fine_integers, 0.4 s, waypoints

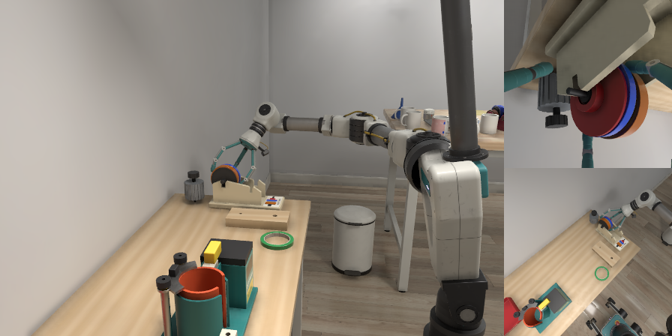R 712 -462 93, 44 52 -73, -28 85 44, 106, tips 0 -58 199, 52 29 199, -53 30 199. Base. Camera 285 955 596, 22 -93 -30, -98 -22 -2
71157,-46166,9259,-2107,25118,6999,10581,0,-5770,19924,5203,2899,19932,-5286,2976,19931,0,0,0

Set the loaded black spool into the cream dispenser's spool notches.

71073,-46233,7408,-2103,25113,7007,9084,0,-5759,20003,1703,2599,19532,-1672,2485,19533,4,-2,0
